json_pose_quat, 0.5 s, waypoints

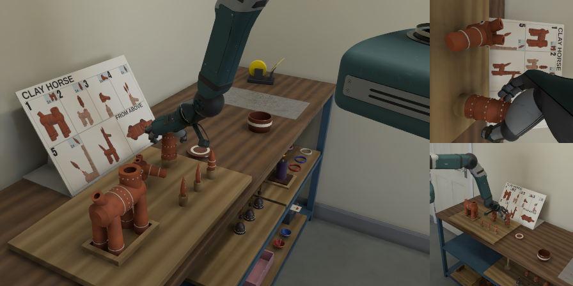R 709 46 106, 47 -45 -76, 69 72 0, 61, tips 15 9 125, 21 85 126, 4 85 125. Base. Camera -148 679 648, 64 -61 -46, -67 -74 4
{"arm": {"position": [0.709, 0.046, 0.106], "rotation": [0.319, 0.349, 0.872, -0.129], "gripper": 0.061, "thumb": [0.015, 0.009, 0.125], "index": [0.021, 0.085, 0.126], "middle": [0.004, 0.085, 0.125]}, "base": [0.000, 0.000, 0.000]}

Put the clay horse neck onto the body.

{"arm": {"position": [0.709, 0.047, 0.107], "gripper": 0.048, "thumb": [0.015, 0.015, 0.125], "index": [0.021, 0.077, 0.126], "middle": [0.004, 0.077, 0.125]}, "base": [0.001, 0.000, 0.000]}
